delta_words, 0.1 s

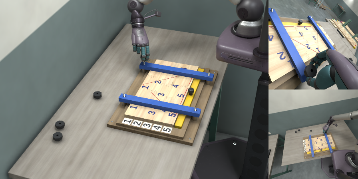R 23 1049 1713, 0 100 0, 18 0 -98, 29, tips 15 25 124, 24 70 125, 5 67 125, -10 43 56, -22 42 51. Base. Camera 1148, -1 59 81, 100 2 0

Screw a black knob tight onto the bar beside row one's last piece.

R left 1 down 3 near 1 close 15t503524493i498485496m500491497r500500500l500500500
